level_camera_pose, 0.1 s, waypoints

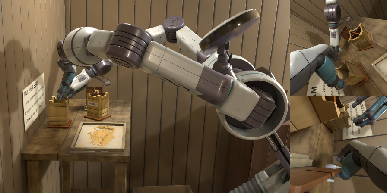R -392 524 1808, -58 74 35, -55 -4 -84, 32, tips 21 32 153, 30 84 155, 6 84 155. L -362 434 1576, -35 94 0, 4 1 -100, 87, tips 21 -4 153, 30 -111 154, 6 -111 154. Base. Camera 1444, 1 27 96, 100 -4 0
R402631702442574535445496416032t500500500i500500500m500500500 L410609644465594500504501400087t500500500i500500500m500500500 B500500500

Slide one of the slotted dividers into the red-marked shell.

R402630702442574534445496416031t500501500i500498500m500498500 L410609644465594500504502400085t500498500i500502500m500502500
